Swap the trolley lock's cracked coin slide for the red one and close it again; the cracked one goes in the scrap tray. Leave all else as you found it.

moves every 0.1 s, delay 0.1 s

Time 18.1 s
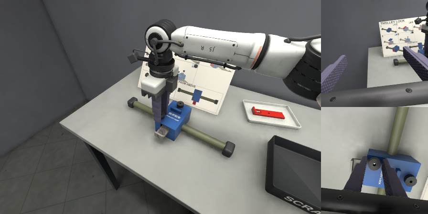C543 R499596338500600500562500579035e567531304 L393550314554507584584497446128e386593207

R500500500500559500500
R500500500500559500500
R500500500500559500500
R500500500500559500500
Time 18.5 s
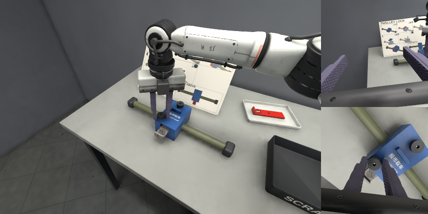C543 R500596338500600500600500502035e567530304 L393550314554507584584497446128e386593207

R500500500500559500500
R500500500500559500500
R500500500500559500500
R500500500500559500500
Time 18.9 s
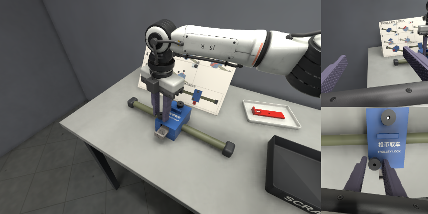C543 R499596338500600500564500424035e566529304 L393550314554507584584497446128e386593207

R500500500500558500500e499493499
R500500500500554500488
R500500500500534500500
R500500500500513500500
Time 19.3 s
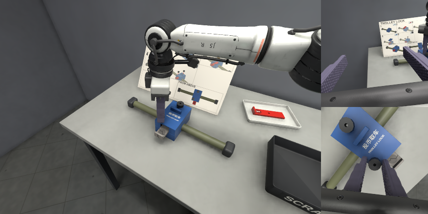C543 R500596338500600500489500401035e566526303 L393550314554507584584497446128e386593207

hold
R500500500500496500500
R500500500500475500500
R500500500500453500495
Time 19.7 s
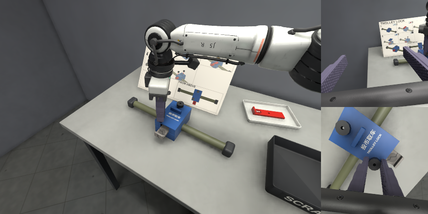C543 R499596338500600500491500400027e566526303 L393550314554507584584497446128e386593207

R500500500500443500500
R500500500500441500500
R500500500500441500500
R500500500500441500500
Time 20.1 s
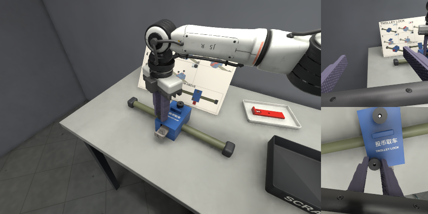C543 R499596338500600500569500427027e566528304 L393550314554507584584497446128e386593207

R500500500500441500500
R500500500500441500500
R500500500500441500500
R500500500500441500500
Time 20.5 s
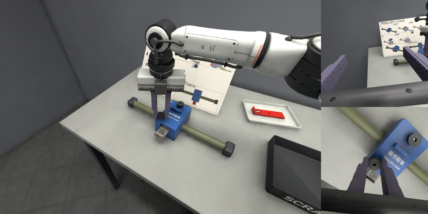C543 R499596338500600500600500507027e567530304 L393550314554507584584497446128e386593207

R500500500500441500500
R500500500500441500500
R500500500501441500500
R500500500501441500500
